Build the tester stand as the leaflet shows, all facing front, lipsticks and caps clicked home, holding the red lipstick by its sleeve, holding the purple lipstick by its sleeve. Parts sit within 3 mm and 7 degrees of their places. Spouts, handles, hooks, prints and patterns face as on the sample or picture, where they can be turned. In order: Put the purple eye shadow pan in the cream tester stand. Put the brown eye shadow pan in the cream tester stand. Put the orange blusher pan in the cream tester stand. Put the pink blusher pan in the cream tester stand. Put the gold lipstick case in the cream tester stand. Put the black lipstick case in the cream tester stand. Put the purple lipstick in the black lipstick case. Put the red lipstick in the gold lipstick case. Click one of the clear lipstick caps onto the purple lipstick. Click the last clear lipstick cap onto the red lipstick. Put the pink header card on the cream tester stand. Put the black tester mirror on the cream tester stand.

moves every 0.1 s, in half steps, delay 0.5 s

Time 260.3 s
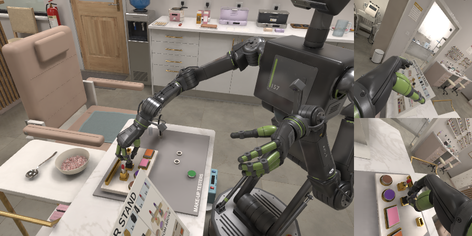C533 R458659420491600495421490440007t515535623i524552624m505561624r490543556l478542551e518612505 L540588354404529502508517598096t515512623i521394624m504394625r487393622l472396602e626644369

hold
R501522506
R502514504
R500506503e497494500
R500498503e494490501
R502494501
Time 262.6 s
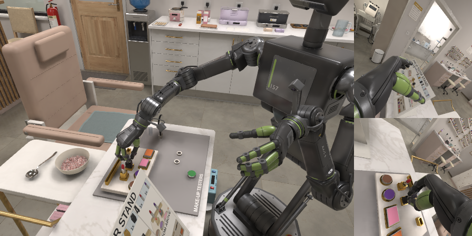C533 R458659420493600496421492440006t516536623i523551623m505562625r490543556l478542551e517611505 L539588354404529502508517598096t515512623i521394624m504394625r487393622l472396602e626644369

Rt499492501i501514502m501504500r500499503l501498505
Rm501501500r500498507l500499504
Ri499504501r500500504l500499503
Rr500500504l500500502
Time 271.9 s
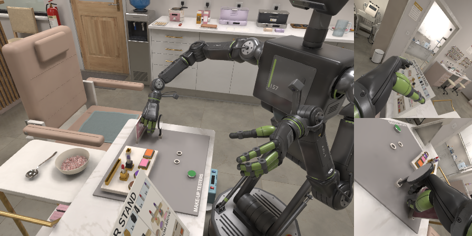C533 R473672484479598495496494400012t515531624i524557625m506560625r490541565l479539558e535593553 L539588354404529502508517598096t515512623i521394624m504394625r487393622l472396602e626644369

R503496500t501518494
R503482500t501519494r500501498
R501466498r500501498l500501499
R501442496t501520493i499491496m499489495
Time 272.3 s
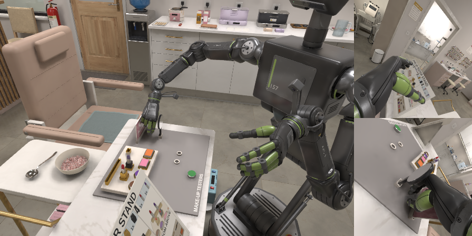C533 R473672484479598495496494400011t515532624i523556625m506559625r491540561l480539555e535593553 L539588354404529502508517598096t515512623i521394624m504394625r487393622l472396602e626644369

R501428488r500501498l500501499
R494432464500506497500t501521492i498491496r500501499l500501499
R485448434498514496500m499488494r500501499e476508476
R479462412497518493500t502522492r500502499
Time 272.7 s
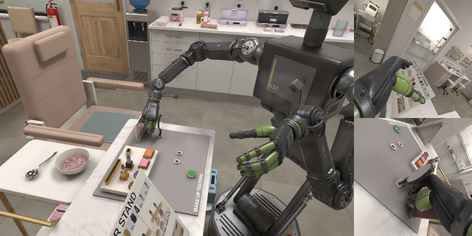C533 R473671484479598495496494400011t515532624i523555625m507559625r490540558l479540553e535593553 L539588354404529502508517598096t515512623i521394624m504394625r487393622l472396602e626644369

R475470402497518493500
R477476401497518493500m499487494
R478476402496520495500t502523491i498491496
R478474402496520495500
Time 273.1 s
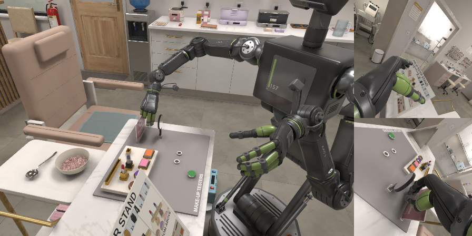C533 R473658481480598495494494400010t515532624i524554624m507560625r490542556l478541551e535588554 L539588354404529502508517598096t515512623i521394624m504394625r487393622l472396602e626644369

R479474400496520495500
R478474399496520495500
R477476401497520493500
R475476402499520494500
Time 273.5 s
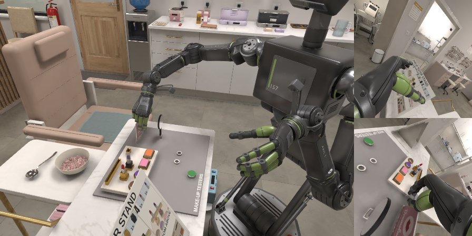C533 R467652461484599496481493402010t515532624i523555624m507559625r490543556l478541551e527595543 L539588354405530502507517598096t515512623i521394624m504394625r487393622l472396602e626644369

R478474402498518496500
R478474402496518495500
R478478409496518495500
R483496430498514496500
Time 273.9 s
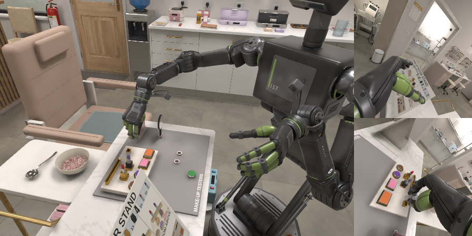C533 R462647439489599495466492406010t515533624i523555624m507560625r490543556l478541551e518600526 L539588354404529502507517598096t515512623i521394624m504394625r487393622l472396602e626644369

R492514453498510499500i498491497m498486493
R496526478
R501526496e502506490
R502518501
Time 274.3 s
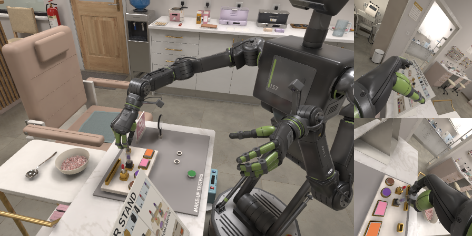C533 R457642418493600495453492412010t515533624i523555624m507560625r490543556l478541551e513601505 L539588354404530502507517598096t515512623i521394624m504394625r487393622l472396602e626644369

hold
hold
hold
R506496502502500504500
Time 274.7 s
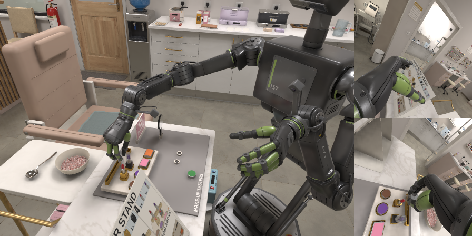C533 R454644406495600494446493416009t515533624i523555625m505560625r490543556l478541551e512601493 L539588354404529502508517598096t515512623i521394624m504394625r487393622l472396602e626644369

R509498501506500509500t500522492
R510498500509500511500
R510498500509500511500
R508496499508500510500
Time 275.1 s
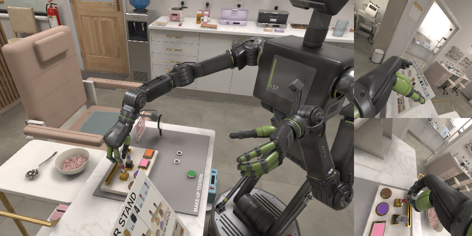C533 R454647406495600494447492416009t515533624i523555625m505559625r490543556l478541551e512602492 L539588354404529502508517598096t515512623i521394624m504394625r487393622l472396602e627644369

R508498499506500509500
R506498499504500505500
hold
hold
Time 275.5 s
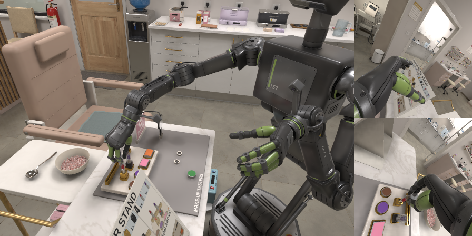C533 R455647407490599498447493416009t515533624i523554625m505559625r490543556l478541551e512602493 L539588354404529502508517598096t515512623i521394624m504394625r487393622l472396602e627644369

hold
hold
R502498501
R503500502
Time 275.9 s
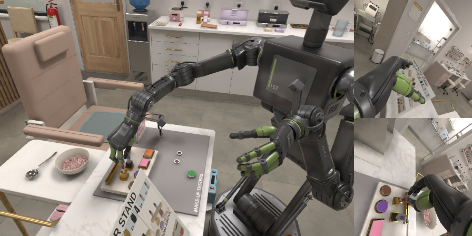C533 R456647406484599503447493415009t515533624i523554625m505559625r490543556l478541551e512602493 L539588354404529502508517598096t515512623i521394624m504394625r487393622l472396602e627644369

R503504502t499522492i499492497
R502510501
R503514500
R503518500i498495497m500485492
R503520500499500502500
R502522501
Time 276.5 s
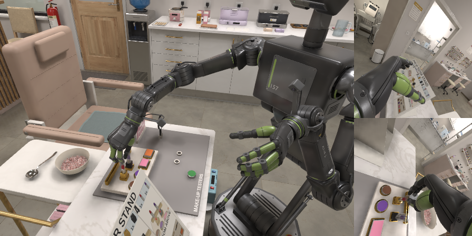C533 R456647407484599503447494415009t515533624i523554625m505559625r490543556l478541551e512602493 L539588354404529502508517598096t515512623i521394624m504394625r487393622l472396602e626644369

R502524501
R503522502
R503518500
R503510500
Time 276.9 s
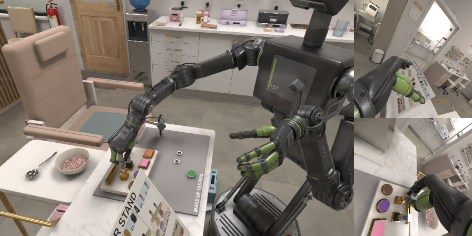C533 R456651407484599503447494415008t514533624i523553624m505560625r490543556l478541551e513603493 L539588354404529502508517598096t515512623i521394624m504394625r487393622l472396602e626644369

hold
hold
hold
hold
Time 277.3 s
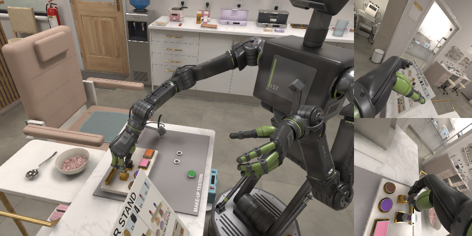C533 R456656407483599502447493415008t514533624i523553624m505560625r490543556l478541551e514605493 L539588354404529502508517598096t515512623i521394624m504394625r487393622l472396602e626644369

R502504501
R502508501
R503510502
R502514504t499522491i499495499m501484492
R502518504
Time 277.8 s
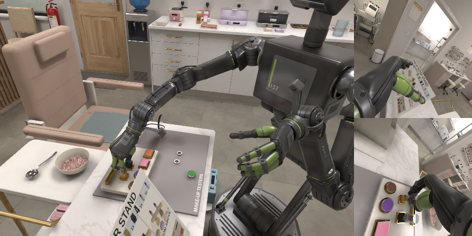C533 R456657406483599502447493415008t514533624i523553624m504560625r490543556l478541551e514606492 L539588354404529502508517598096t515512623i521394624m504394625r487393622l472396602e626644369

R502522504
R504526505
R503528507
R503528507t506523492i499493497m498487495
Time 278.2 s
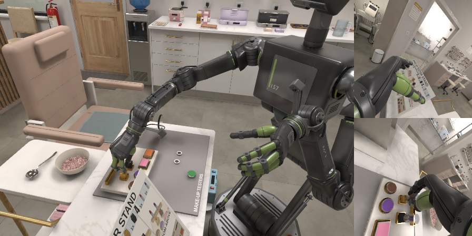C533 R456658406483598502447492415008t514533624i523553624m505560625r490543556l478541551e514606492 L540588354404529502508517598096t515512623i521394624m504394625r487393622l472396602e627644369

hold
hold
R503532507
R503536507
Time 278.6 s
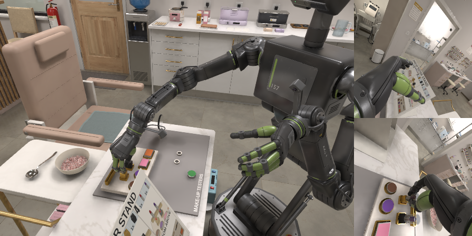C533 R456658406482598501447492415008t511533623i523552624m507560625r490543556l478541551e515607492 L540588354404529502508517598096t515512623i521394624m504394625r487393622l472396602e627644369

hold
hold
hold
R501522506
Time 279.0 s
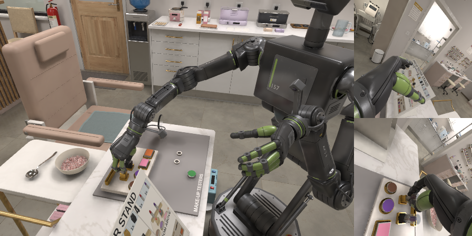C533 R456659406482598501447491415007t512533623i523550623m506560625r490543556l478541551e515607492 L540588354404529502508517598096t515512623i521394624m504394625r487393622l472396602e626644369

R501512506
R500506503
R500498503
R502494501
R502490501
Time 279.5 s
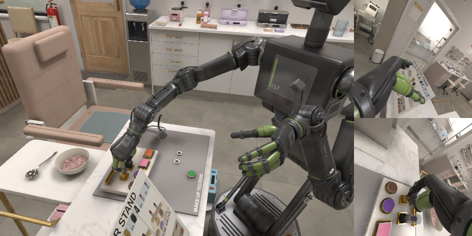C533 R456659406482598501447491415007t512534623i523549623m506561625r490543556l478541551e515607492 L540588354404529502508517598096t515512623i521394624m504394625r487393622l472396602e626644369

R503488502500500500500
R503486502
R503488500
R503492500
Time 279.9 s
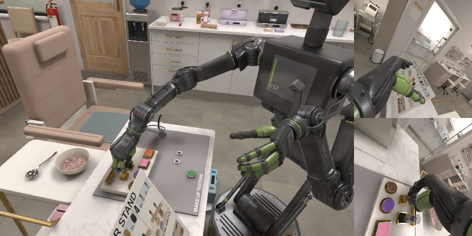C533 R456659406483599502447493415007t513534623i523550623m506561625r490543556l478541551e515607492 L539588354404529502508517598096t515512623i521394624m504394625r487393622l472396602e626644369

hold
hold
hold
R503502500e496494495
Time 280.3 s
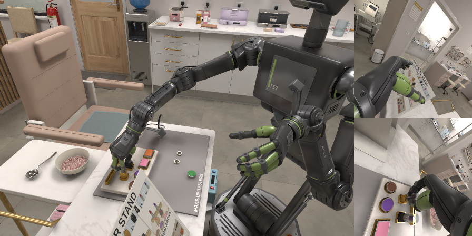C533 R456657407483599503447493415007t513535623i523551624m506562626r490543556l478541551e514606493 L539588354404529502508517598096t515512623i521394624m504394625r487393622l472396602e626644369

R503506500t503521492m500485493
R502508501
R502508501t502516494i498495497m500488495
Rt501506498i499498499m499496498
Rt500499500i500501500m499501500
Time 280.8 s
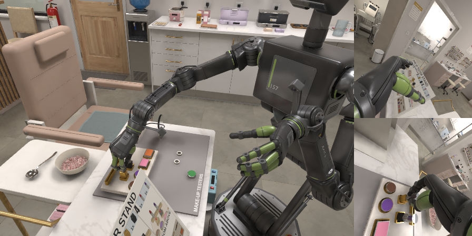C533 R456657407483599502447493415007t513535623i523551624m506562626r490543556l478541551e514606493 L539588354404529502508517598096t515512623i521394624m504394625r487393622l472396602e626644369

Rt501497500i501503500m500503500
Rt501496500i501505500m500505500
Rt502491500i502516501m500509499r500498504l500500503
Rt501493501i500516502m500505500l500499503
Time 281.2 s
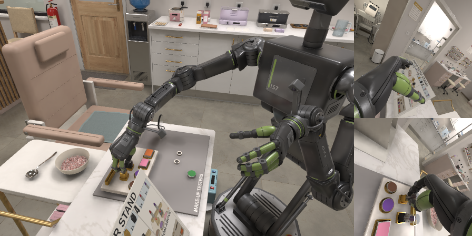C533 R456658406483599502447493415007t513534623i523551623m506562626r490543556l478541551e514606492 L539588354404529502508517598096t515512623i521394624m504394625r487393622l472396602e626644369

Rt501496501i500511502m501502500r500498507l501498506
Rm501499500r500499504l500499504
Rr500500504l500500503
Rr500500502l500500502
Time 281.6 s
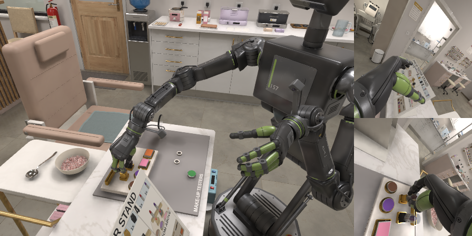C533 R456659407483599503447493415013t513531623i524553623m506565626r490543556l478541551e514606492 L539588354404529502508517598096t515512623i521394624m504394625r487393622l472396602e626644369

Rr500500502
Rr500500502
Rl500500501
R503484500r500499501
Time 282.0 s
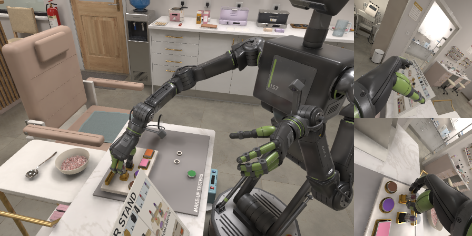C533 R456659406483599503447493415030t515524624i524569625m506570625r490541562l479540556e514606492 L539588354404529502508517598096t515512623i521394624m504394625r487393622l472396602e626644369

R503470500
R502450501l501499501
R504440505t500505500i500495500m500495500
R505442518498506499500t501505499i499497499m500498499
R506454533494512498500t500504500i499496500m500496500
R506474548489520495500t500504499i499497499m500498499l500500499
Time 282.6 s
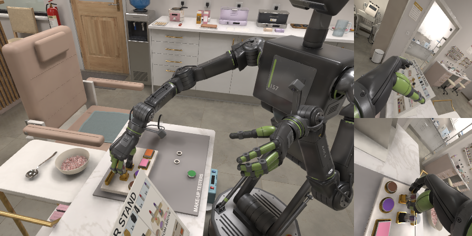C533 R456658406483599503447493415030t515525624i524569626m506569625r490541566l478540559e514606492 L539588354404529502508517598096t515512623i521394624m504394625r487393622l472396602e626644369

R506490555486526492500t500500501i500499500m500498500l500501500
R505498562483528493500t500504499i500498499l500500499
R508500566485530494500t500499500i501502500m500501500l500500501
R508500569485530494500t500499500i500501501m500500501
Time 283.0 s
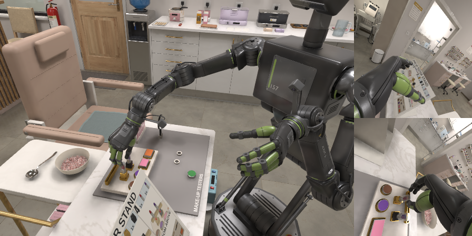C533 R456647408483599502446493416023t515528624i524566625m506566625r490540566l479539560e512602495 L539588354404529502508517598096t515512623i521394624m504394625r487393622l472396602e626644369

R509500567483530493500i500501501
R509500567484530491500
R508500566486530492500
R508500566485528494500l500500499
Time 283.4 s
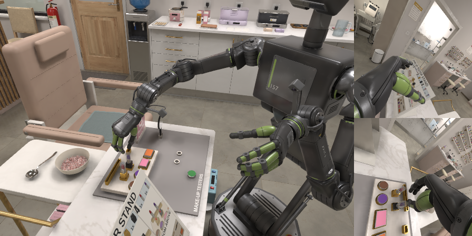C533 R457644419487599495432487428019t515530624i523563625m506564625r490540566l479539559e514603508 L539588354404529502508517598096t515512623i521394624m504394625r487393622l472396602e626644369

R509500567483528493500e524482560
R509498567484530491500e524480556
R509500567486530492500
R509500567485530494500
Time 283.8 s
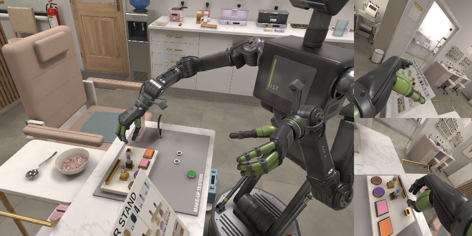C533 R458644434490598485417484447020t515530624i523564626m506565626r490540566l479539560e519604523 L539588354404529502508517598096t515512623i521394624m504394625r487393622l472396602e626644369

R509500567485530494500
R508498566483530493500
R508500566483530493500
R509500567486528492500
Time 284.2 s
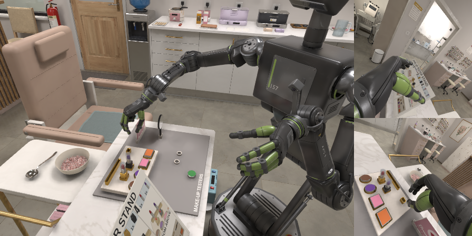C533 R459645448491596475406483469020t515530624i523564626m506565626r490540566l479539559e524601536 L539588354404529502508517598096t515512623i521394624m504394625r487393622l472396602e626644369

R510500566486528492500
R509498560485528494500
R508500552486524495500
R507498539491518496500
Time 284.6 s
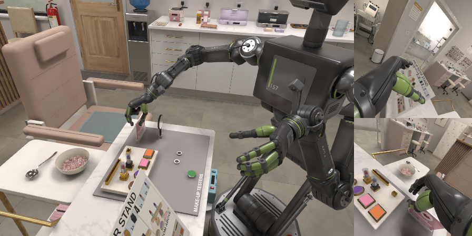C533 R460645462489593466401486493020t515530624i523564626m506565626r490540566l479539559e531596547 L539588354404529502508517598096t515512623i521394624m504394625r487393622l472396602e627644369

R504498525495512497500
R504498512
hold
R503498500500500500500
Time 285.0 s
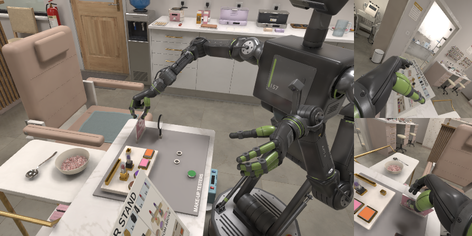C533 R462646476486589458402491515020t515530624i523564626m506565626r490540566l479539559e536588555 L539588354404529502508517598096t515512623i521394624m504394625r487393622l472396602e627644369

hold
hold
R501506498500502500500
R498516499
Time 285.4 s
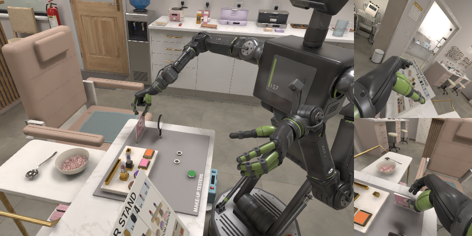C533 R462646482483588455403495525020t515530624i523564626m506565626r490540566l479539559e538583557 L539588354404529502508517598096t515512623i521394624m504394625r487393622l472396602e627644369

R498524499
R500524500
R503520500
R503514500
hold
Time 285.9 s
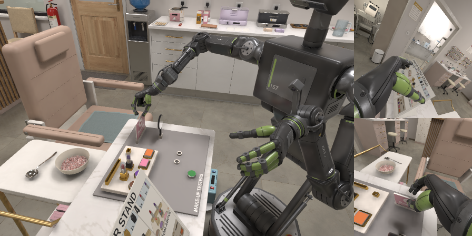C533 R462647482483588455403495526020t515530624i523564626m506565626r490540566l479539559e538583557 L539588354404529502508517598096t515512623i521394624m504394625r487393622l472396602e627644369

hold
hold
Rt500505500i500494500m500494500
hold
